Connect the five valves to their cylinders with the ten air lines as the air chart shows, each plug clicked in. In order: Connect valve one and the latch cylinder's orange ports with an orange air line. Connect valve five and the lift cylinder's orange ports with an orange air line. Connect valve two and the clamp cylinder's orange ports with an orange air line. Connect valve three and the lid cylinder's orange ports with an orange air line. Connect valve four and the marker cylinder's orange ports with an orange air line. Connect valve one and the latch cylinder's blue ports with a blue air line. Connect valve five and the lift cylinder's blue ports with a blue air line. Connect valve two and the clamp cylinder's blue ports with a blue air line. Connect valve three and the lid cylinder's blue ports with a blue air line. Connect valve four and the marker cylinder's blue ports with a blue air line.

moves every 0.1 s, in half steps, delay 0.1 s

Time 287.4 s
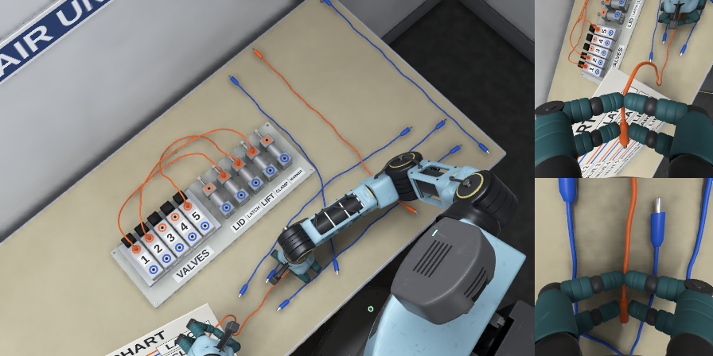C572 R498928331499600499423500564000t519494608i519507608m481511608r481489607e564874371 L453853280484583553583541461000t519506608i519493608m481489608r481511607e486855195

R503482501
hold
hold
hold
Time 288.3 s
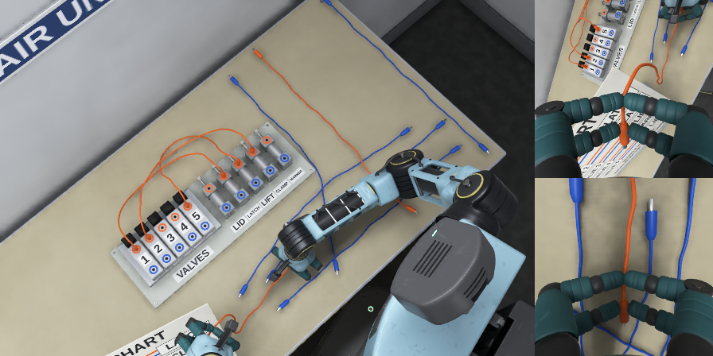C572 R498922332499600498424500565000t519494608i519507608m481511608r481489607e564873372 L452853281484583553583541462000t519506608i519493608m481489608r481511607e486854195

R535392540476502498500 L492478535521504500500
R540380546466498497500e533466562 L493470541527508503500
R543374551458496494500e537446580 L492464546531514510500
R544372556455496494500e538436582 L490460547533516518500
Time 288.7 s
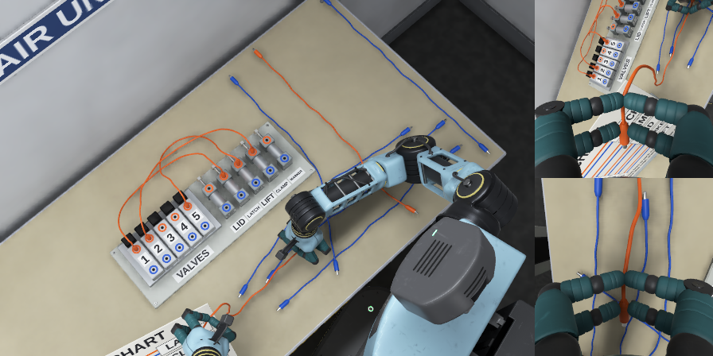C572 R503905338499599484424510565000t519494608i519507608m481511608r481489607e569870379 L451850286486577562582544464000t519506608i519493608m481489608r481511607e484854197

R538376559452496493500e541430576 L487460549533516525500
R533382562450498494500e541434564 L483462551533514529500
R524388567450502494500 L476466555530510536500
R517392578450506494500 L467472558526504538500
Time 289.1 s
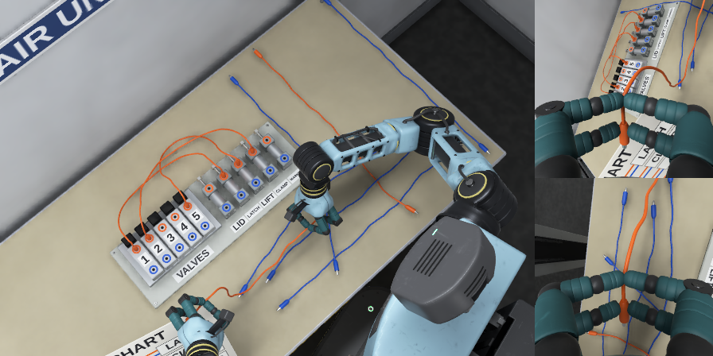C572 R509885347502591459424528558000t519494609i519507608m481511608r481489608e576859392 L448843295482562576572561467000t519506608i519493608m481489608r481511607e484858200

R507400593451510496500e532450535 L454484564517494538500
R499410607452516497500e527452531 L442494568510482533500
R493424620455522503500m500497498r500503498e527458526 L432510571505468525500
R491436630459526505500t500506497i500492495m500498500r500502500 L428520571501460518500
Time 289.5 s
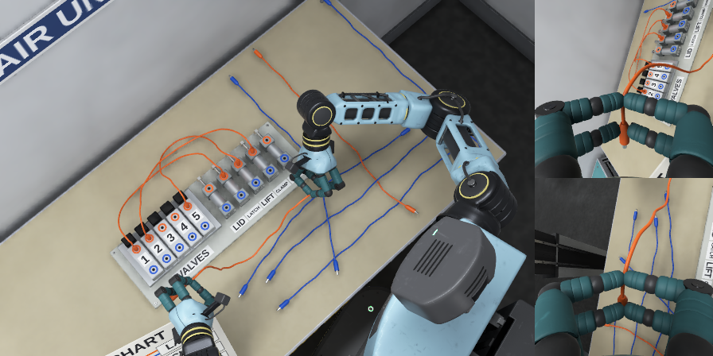C572 R510871359501579439427543554000t519494609i519507608m481507605r481494605e582852398 L441841304471551581560575474000t519506608i519493608m481489609r481511607e481859205

R491452630466528508500 L430530570502454511500
R491466625468530509500 L435534567502450503500
R490478614472530507500t500506496r500503499 L443538565505448497500
R488484608473530506500m500497499 L448540562505448493500
